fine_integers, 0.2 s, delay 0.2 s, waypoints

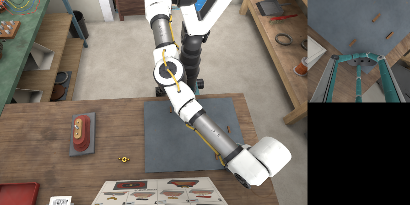R 651 35 32, -19 2 -98, -21 98 6, 22, tips 0 -3 199, 5 4 200, -37 21 199. Base. Camera 800 -266 822, -49 1 -87, 8 100 -3
65066,3473,3211,3237,-29389,-554,2161,0,-319,19890,451,363,20005,-3696,2125,19918,0,0,0

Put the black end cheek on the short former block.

65012,3506,3991,3320,-29309,-633,2171,0,1487,19157,-1936,-1114,18727,-1304,731,19426,2,-23,2
